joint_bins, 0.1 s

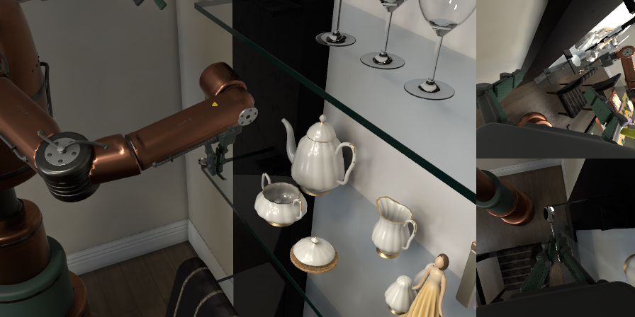R joints 26 72 -11 82 -90 96 -89, 505 -464 55, 6 30 -95, 99 7 8, 6. L joints 64 58 -30 103 -82 72 18, 546 59 305, 32 -68 -66, -68 -65 35, 138. Torso joints 596. Camera 63 -1468 777, 38 75 -54, 89 -45 0

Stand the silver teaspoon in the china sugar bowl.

126 134 129 144 121 125 134 1 128 128 128 128 128 128 128 255 128
